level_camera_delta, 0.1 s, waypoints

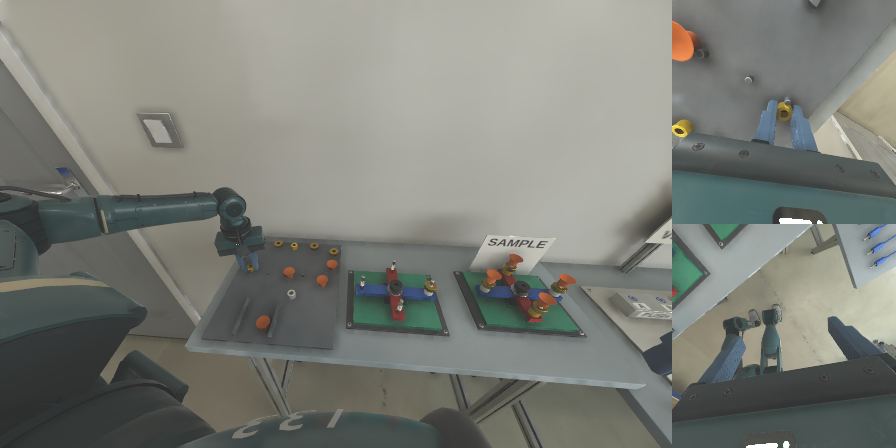R 380 243 70, 0 100 0, 91 0 -42, 110. L -243 479 432, 0 100 1, -97 0 -24, 19. Base. Camera 501, 0 61 80, 100 0 0

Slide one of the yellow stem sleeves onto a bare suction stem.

R500500500 L509469498499500500481 B500500500
